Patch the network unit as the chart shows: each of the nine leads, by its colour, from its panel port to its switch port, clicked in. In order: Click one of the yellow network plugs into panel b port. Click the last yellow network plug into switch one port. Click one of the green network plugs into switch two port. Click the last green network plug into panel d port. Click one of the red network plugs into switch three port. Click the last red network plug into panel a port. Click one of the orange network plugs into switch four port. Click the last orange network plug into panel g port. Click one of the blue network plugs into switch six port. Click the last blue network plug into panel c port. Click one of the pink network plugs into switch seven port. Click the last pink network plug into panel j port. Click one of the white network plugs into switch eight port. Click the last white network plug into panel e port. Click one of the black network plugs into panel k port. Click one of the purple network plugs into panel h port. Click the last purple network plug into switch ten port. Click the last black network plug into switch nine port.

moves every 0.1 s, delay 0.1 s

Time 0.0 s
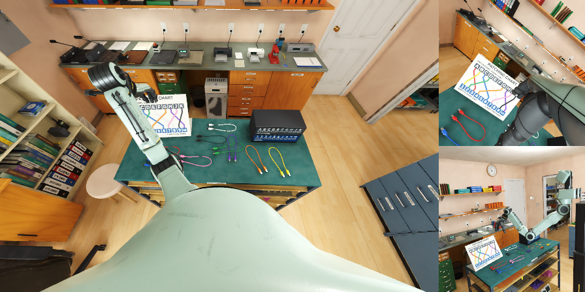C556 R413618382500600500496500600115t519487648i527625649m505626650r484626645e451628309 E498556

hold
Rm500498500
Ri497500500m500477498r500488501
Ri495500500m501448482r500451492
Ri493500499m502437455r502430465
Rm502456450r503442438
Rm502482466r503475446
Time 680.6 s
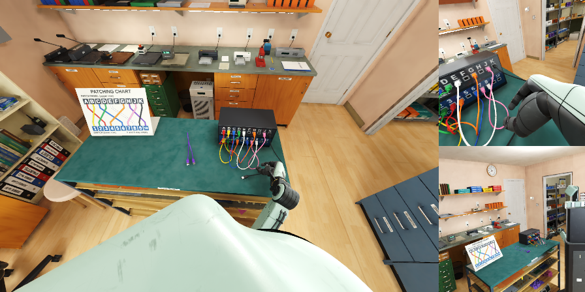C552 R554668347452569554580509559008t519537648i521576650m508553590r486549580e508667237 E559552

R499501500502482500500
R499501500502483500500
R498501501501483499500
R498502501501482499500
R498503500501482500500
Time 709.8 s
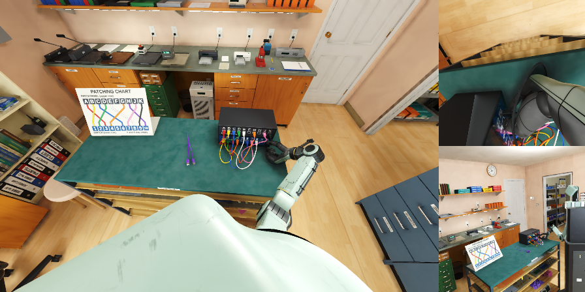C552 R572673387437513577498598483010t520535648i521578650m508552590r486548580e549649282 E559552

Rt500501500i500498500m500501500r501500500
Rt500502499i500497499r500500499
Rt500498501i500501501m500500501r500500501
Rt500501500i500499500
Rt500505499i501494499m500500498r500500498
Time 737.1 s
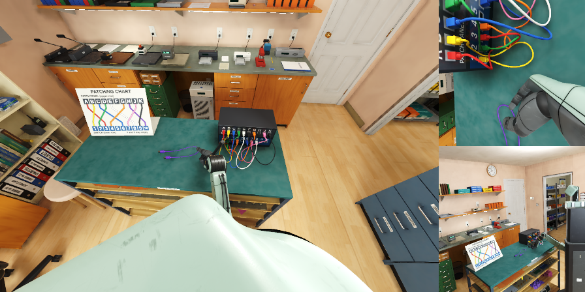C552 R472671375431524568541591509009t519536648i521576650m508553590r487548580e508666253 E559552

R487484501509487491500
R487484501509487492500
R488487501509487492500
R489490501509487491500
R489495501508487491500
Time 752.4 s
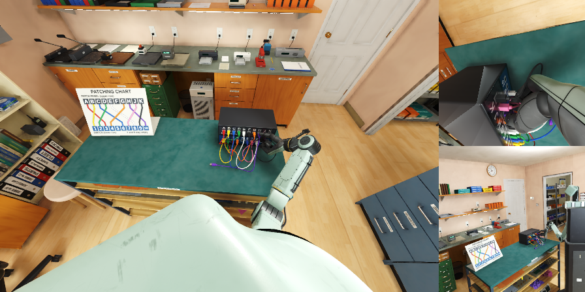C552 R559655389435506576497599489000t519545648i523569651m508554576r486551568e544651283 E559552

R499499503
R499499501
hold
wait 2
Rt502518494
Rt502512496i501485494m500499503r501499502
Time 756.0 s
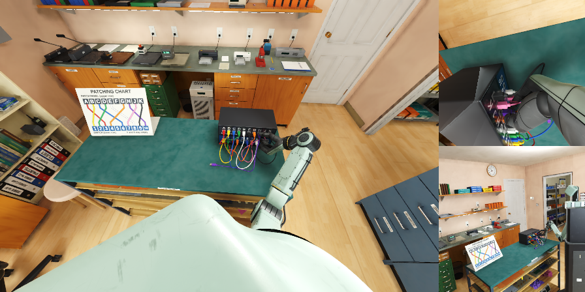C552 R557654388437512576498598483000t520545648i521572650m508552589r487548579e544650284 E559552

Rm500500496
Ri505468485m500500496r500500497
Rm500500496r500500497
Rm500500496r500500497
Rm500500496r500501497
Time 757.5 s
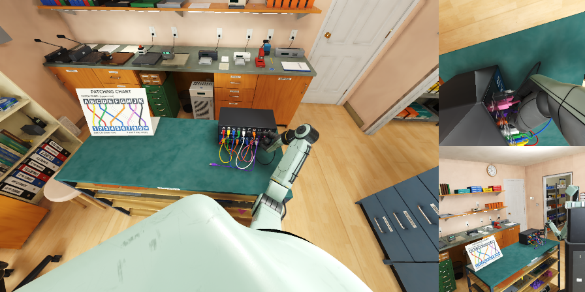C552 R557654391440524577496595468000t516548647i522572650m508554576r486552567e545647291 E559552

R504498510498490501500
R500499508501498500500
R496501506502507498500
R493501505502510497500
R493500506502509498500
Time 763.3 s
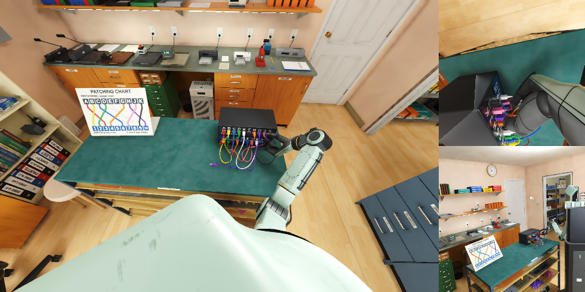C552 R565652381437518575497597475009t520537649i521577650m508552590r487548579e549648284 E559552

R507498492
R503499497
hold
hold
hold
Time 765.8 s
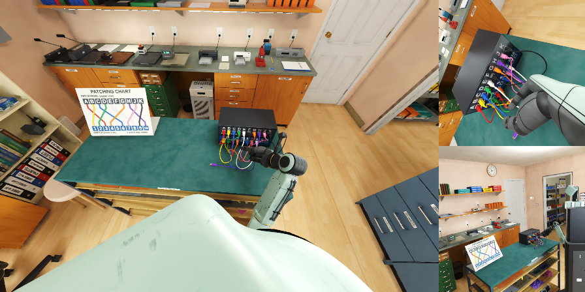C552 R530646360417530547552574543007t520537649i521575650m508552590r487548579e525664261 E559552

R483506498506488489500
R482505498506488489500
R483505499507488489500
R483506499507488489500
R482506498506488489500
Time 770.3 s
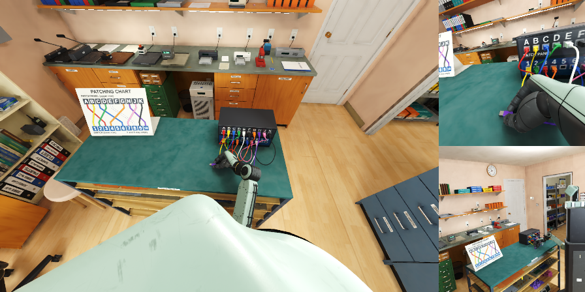C552 R494683361430571507513503599000t520542649i521569651m508552585r487549575e512667246 E559552

Rt500516495m500500496r500501497
hold
Rt500515495m500500497r500500497
R500501500t500511497i502490497m500500501r500499500
R500499500t499502499i500499499m500498504r500499505
R499499499502500500500t499496499i499505499m500500509r500499507
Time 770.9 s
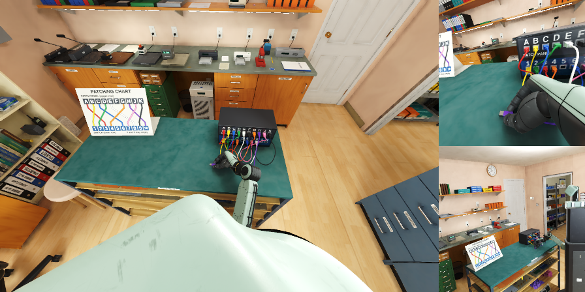C552 R494683361430571507513504599000t520542649i521569651m508552580r486549571e512667246 E559552

R499499499503500500500i499505499r500500508
R500499499t500496500i499505500r500500506
Rt500498500i500502500m500501502r500501505
R500501500
R500502500
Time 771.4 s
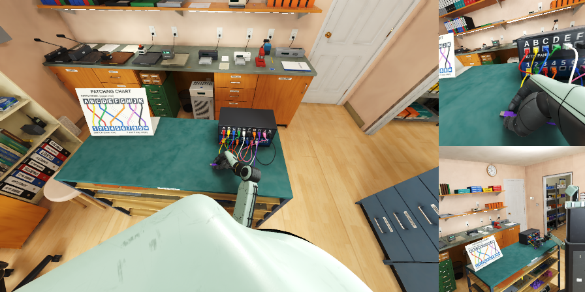C552 R494682360430571508513501599007t519537648i521575650m508552589r486548581e512667245 E559552

R500502500r500500499
R500502500
hold
hold
R499499500498500497500t500500501r500499499
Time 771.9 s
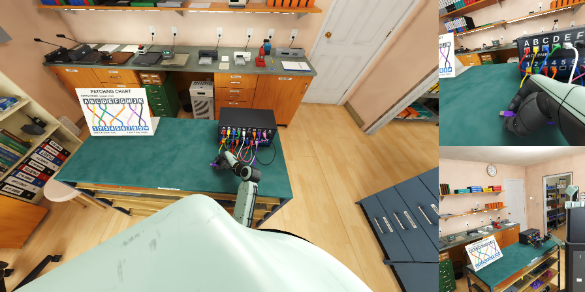C552 R494683360430571508513501599008t520537648i521575650m508553590r486549581e512667245 E559552

R498498501496500494500
R499499501497500495500r500500499
R499501500
hold
R500501500
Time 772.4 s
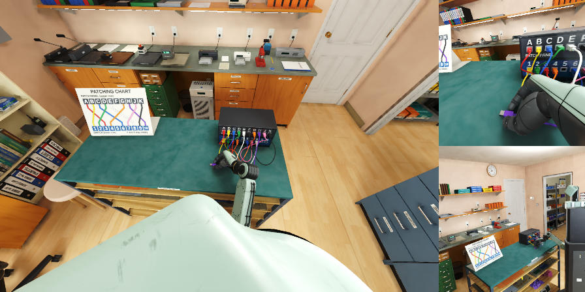C552 R494683360435576506513504599007t520537649i521575650m508553590r486548580e512667247 E559552

Rt499500499
hold
R500501500
hold
Rt500505499i500496499m500500499r500500499
R500501500499500501500t501509498i501492498m500499496r500500496
R500501500498500502500t501512497i502489497
Rt500506499i501495499m500500496r500500496
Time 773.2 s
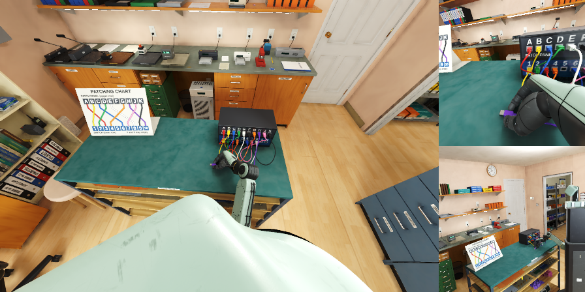C552 R494683360434575505513504599002t520541648i521572649m508552588r486549579e512667247 E559552

Rt499500500i500501500m500500496r500500497
Ri499500500m500500496r500500497
Rt500501500m500500497r500501497
Rt500501500
R500501500t500500501i500500501m500500501r500501500
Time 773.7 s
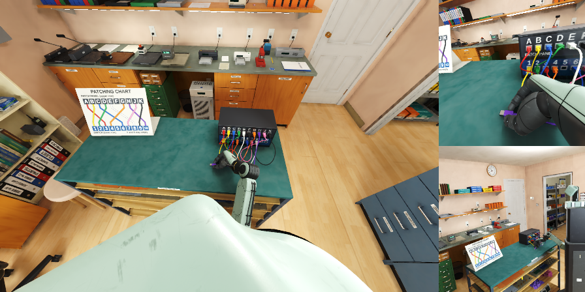C552 R494683360434575504513506599002t520541648i521572649m509552581r486549572e512667247 E559552

Rt500501500i500499500m500500502r500500502
Rt500504499i500497499m500500501r500500501
Rt500506498i500495498m500501498r500500499
Rt500507498i501494498m500500497r500501497
Rt500507498i501493498m500500496r500501497
Rt500508498m500500497r500501497
Rm500501497r500501497
Rt500509498i501492498
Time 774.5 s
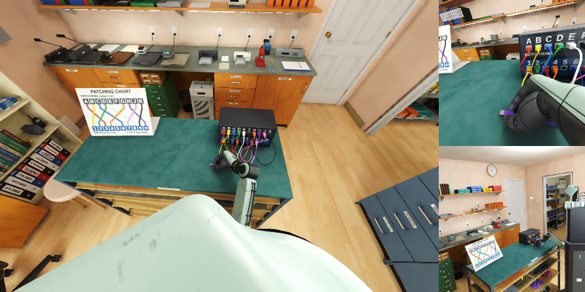C552 R494683360434575504513506599000t520542648i521571649m509553578r486551570e512667247 E559552

Rt501511497i502490497m500501498
hold
Ri502489497
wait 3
R500493497
R500485493500501500500
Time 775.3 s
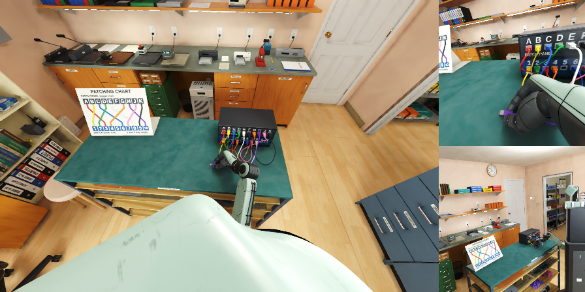C552 R494683360434575504513506599000t520543648i522570650m509554576r486552568e512667247 E559552

R505481489500505500500t500508498i500493498r500500499
R511481485499509501500t500507498i500494498
R514483482498512501500t501508498i501492498
R514486482497513500500t501510497i501491497
R515487483497512500500t501511497i502489497
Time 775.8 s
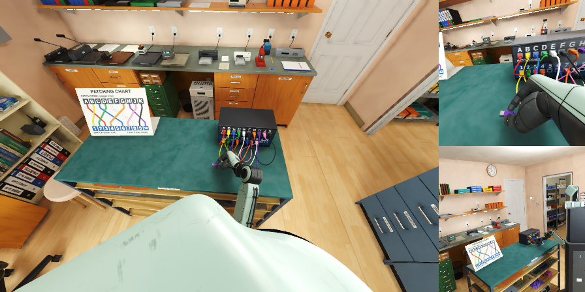C552 R498674354434574512526507596001t519542648i521571650m509554576r486551567e511667241 E559552

R515487484498512500500t501512496i502488496
R517489486498513500500
R520491489499513500500
R523494492499512500500
R524496495499513500500
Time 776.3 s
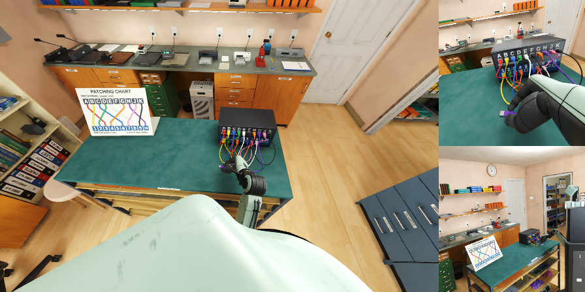C552 R507667346439575525549510587000t519543648i522570650m509554576r486551567e508667232 E559552

R525497496500513500500
R526496496500513499500
R527497496500513499500
R526497496500513500500
R525497496500513500500
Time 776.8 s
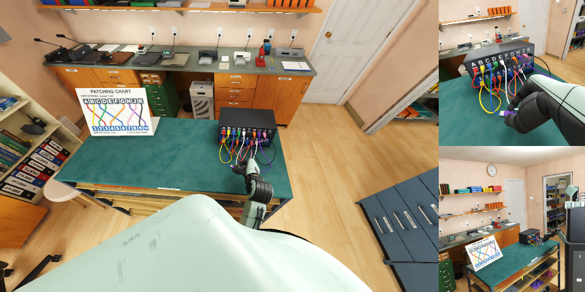C552 R522665344447575539568510572000t519543648i522570650m509554576r486551567e506667229 E559552

R525497497500513499500
R526497497500513499500
R525497498500513500500
R523498501500513500500
R522499503500513499500
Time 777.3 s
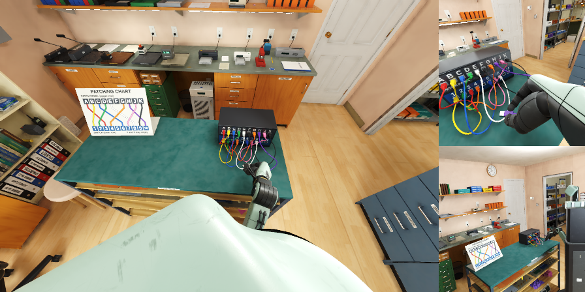C552 R537663343458575552584511553000t519543648i522570650m509554576r486551567e505667229 E559552

R520500506499513499500
R519500508499513500500t503511497i502490497
R519501509500513500500t502509497i501491497
R519501509500514499500t502505499i500495499
R518501508500514499500i500496499m500500501r500500501
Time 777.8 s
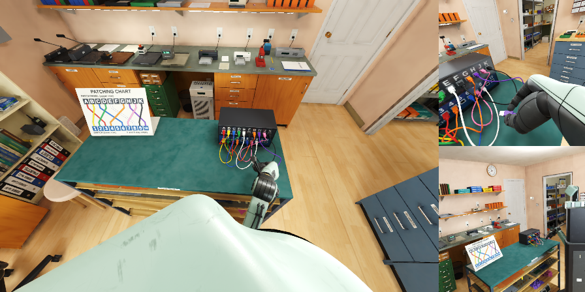C552 R549663347472575560594511531000t519543648i522570650m509554576r486551567e508667234 E559552

R518500508500513500500i501495499r500500502
R519501509500513500500
R518501510500513500500m500500502
R517502514500513499500r500499501
R517503520500513499500
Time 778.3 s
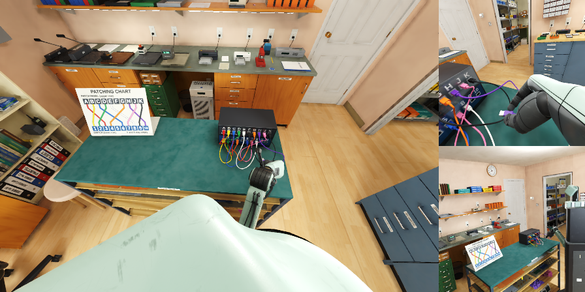C552 R560664352488575565599511506001t520542649i522571650m509554577r486552569e511667242 E559552

R513506527500511500500
R509507533500510500500t501507498i501494498
R507507534500508500500t501508498i501492497m500500499r500501499
R507507532500507500500t501509497i501491497
R505506525500506500500t501511497i501490497m500500498r500501498
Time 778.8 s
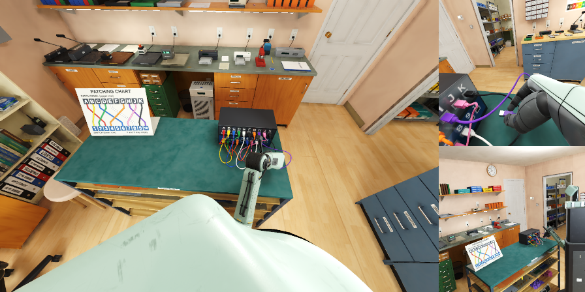C552 R567667367501575566598511486001t520542649i522571650m509554578r486551569e515665258 E559552

R503504518500505500500t501512496i502489496
R502502509t501513496i502488496
Rt501509498i501492498
R500499499t500505499i500495499
Rm499500501r500499501
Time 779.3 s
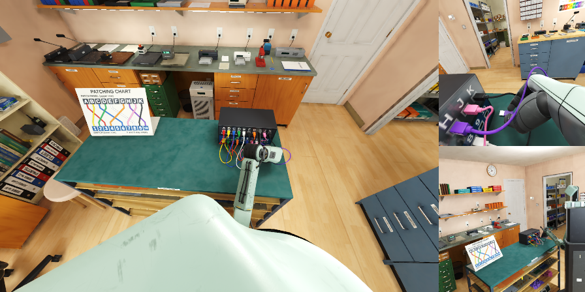C552 R569669376506575566597511479000t519543648i521570650m509554576r486552567e517663266 E559552

R500500500t501506498i501494498r500499502
R500501501m500500502
R501502506
R501503512499501500500
R501504517
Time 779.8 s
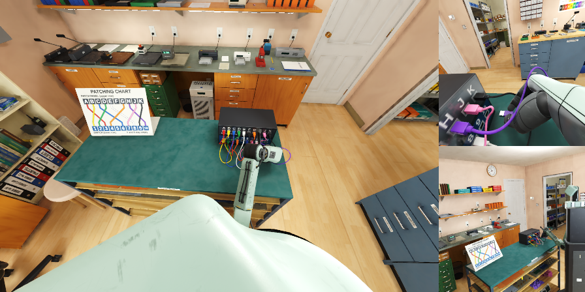C552 R569669377506575566597511479001t519542649i521571650m508554578r486551569e517663267 E559552

R501504519499502500500
R501503516
R500501511
R500500505
hold
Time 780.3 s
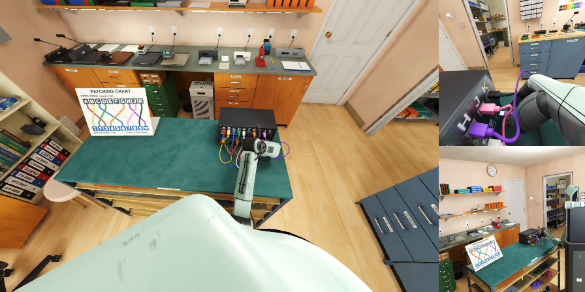C552 R570671385507576565597511476001t519542648i521571650m509554578r486551569e518660274 E559552

hold
hold
hold
hold
hold
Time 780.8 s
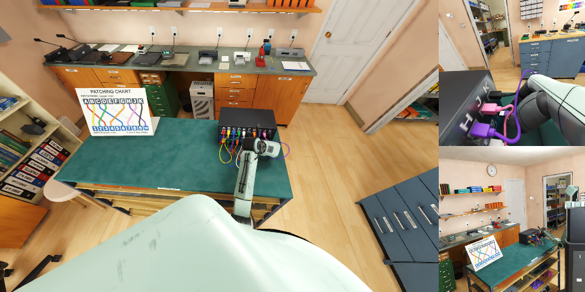C552 R570671385507576565597511477001t519542648i521571650m509554578r486551569e518660275 E559552

hold
R499500502
R499500503
R500500503
R500500502
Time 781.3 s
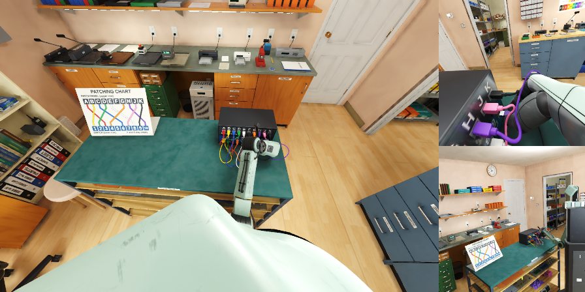C552 R570671386507576565597511477001t519542648i521571650m509554578r486551569e518660275 E559552

R500500502
R500500502
R500501502499500501500t501507498i501493498
R500501502t501509498i501492498
R500501503500500499500t501510498i501491498m500500499r500501499
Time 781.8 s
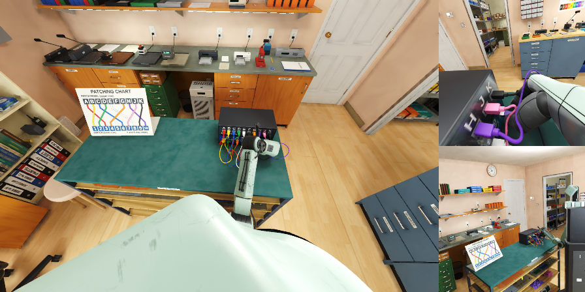C552 R570671387507576565597512477001t519542648i521571650m509554578r486551569e518660276 E559552

R499501503500500497500t502511497i502489497m500500498
R500501503500500500500t502512496i502488496r500501499
R501501503500500503500t502513496i502486495r500500499
hold
R500501503499500499500t503513496
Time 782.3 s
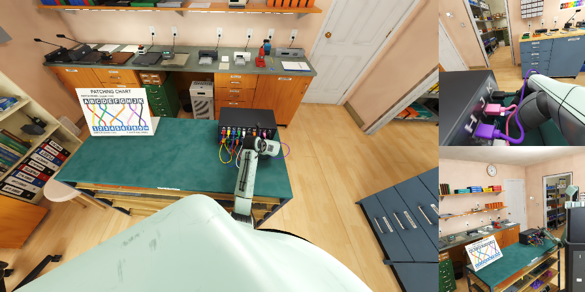C552 R570671387506575565597512477000t518544648i521571650m509554576r486552568e518660276 E559552

R499501502
hold
hold
hold
hold
R500501502500500502500
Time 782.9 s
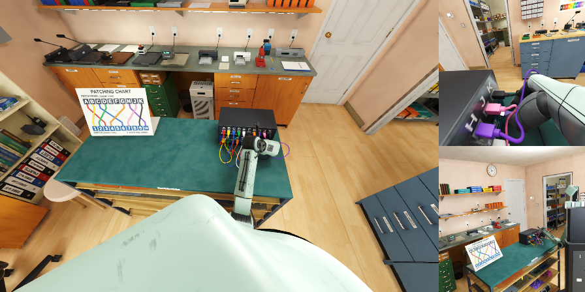C552 R570671387507576565597511477000t518544648i521571650m509554576r486552568e518660276 E559552

R500502501500500504500
R500502501500500504500
R500501502500500504500
R500501502500500504500
hold
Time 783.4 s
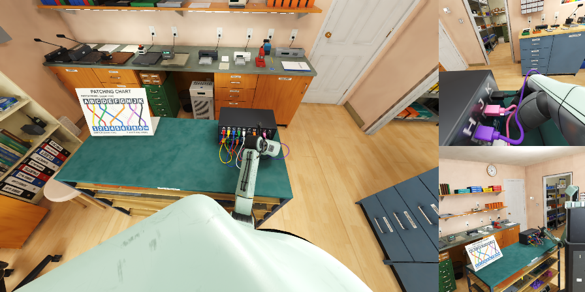C552 R570672387503576566596517477000t518543648i521571650m509554576r486552568e519659277 E559552

R500501503499500500500
R500501504499500498500
hold
R500501503500500500500
hold
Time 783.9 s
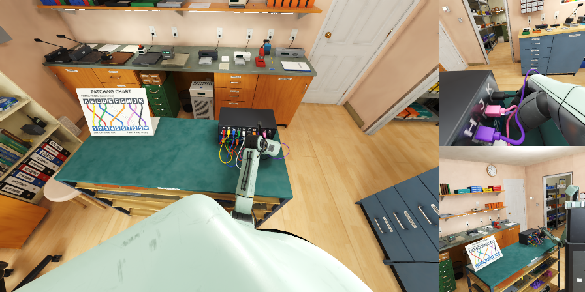C552 R570671388503576565596516477000t518544648i521571650m509554576r486552568e519659278 E559552

hold
R500501503500500502500
R500501504500500503500
R500501504499500499500
R499501504499500496500
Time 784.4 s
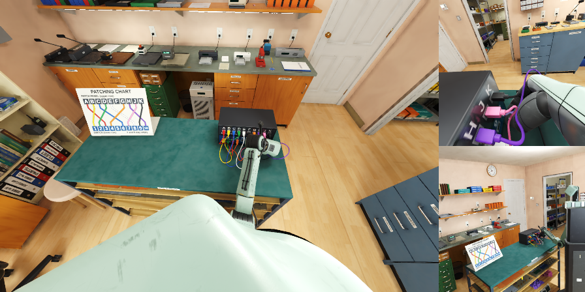C552 R570671388502576565595518476000t517544648i521570650m509554576r486552568e520659278 E559552

R500501504500500500500
R501502504500500504500
R501502504499500501500
R499502504499500496500
R498502504500500498500
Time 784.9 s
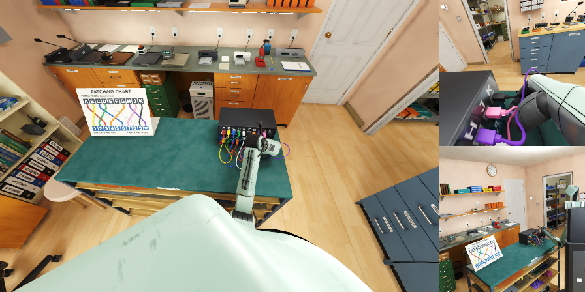C552 R570671388503576565596517476000t517544648i521571650m509554576r486552568e520659278 E559552

R499501504500500502500
hold
hold
hold
hold
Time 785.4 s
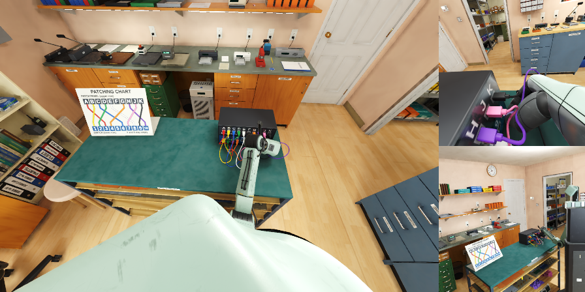C552 R570671388503576565596517476000t517544648i521571650m509554576r486552568e519659278 E559552

R500502503
hold
hold
R500501503499500501500
R500501504500500502500
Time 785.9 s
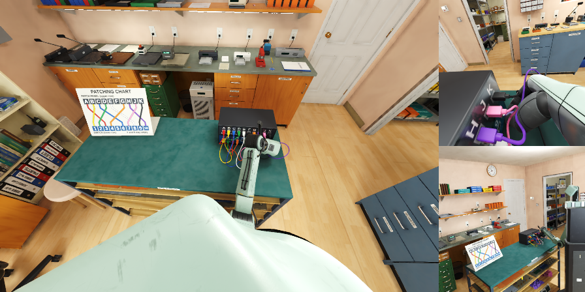C552 R570671388502576565596517476000t517544648i521571650m509554576r486552568e519659278 E559552

R499501504500500499500
R499501504499499496500
R500502505499499499500
R501502505500500504500
R500502505500500501500
